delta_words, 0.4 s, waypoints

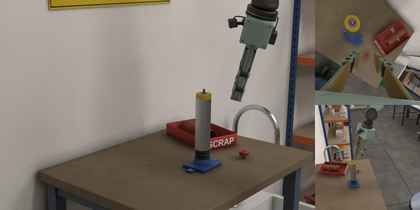R 249 339 1581, -20 95 22, 21 -18 96, 46. Camera 577, 0 24 97, 100 0 0

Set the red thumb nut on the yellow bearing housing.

R right 25 down 89 away 30 tipnear 4 ccw 26 tipright 11
